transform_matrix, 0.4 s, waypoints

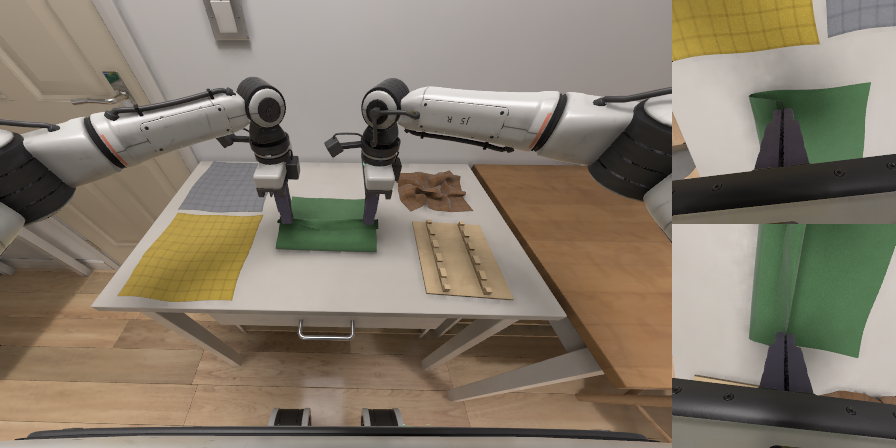R 522 -78 866, 0 0 -100, 100 -2 0, 2. L 525 120 867, 0 0 -100, 100 -2 0, 2. Base. Head 0 48. Camera 149 0 1260, 67 0 -74, 0 -100 0
right matrix: 0.018 1.000 0.002 0.522 1.000 -0.018 -0.005 -0.078 -0.005 0.002 -1.000 0.866; gripper: 0.002
left matrix: 0.016 1.000 -0.001 0.525 1.000 -0.016 0.003 0.120 0.003 -0.001 -1.000 0.867; gripper: 0.002
base: 0.000 0.000 0.000
head: 0.002 0.839

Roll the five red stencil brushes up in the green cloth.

right matrix: 0.018 1.000 0.005 0.529 1.000 -0.018 -0.004 -0.078 -0.004 0.005 -1.000 0.850; gripper: 0.001
left matrix: 0.016 1.000 0.002 0.532 1.000 -0.016 0.003 0.119 0.003 0.002 -1.000 0.851; gripper: 0.000
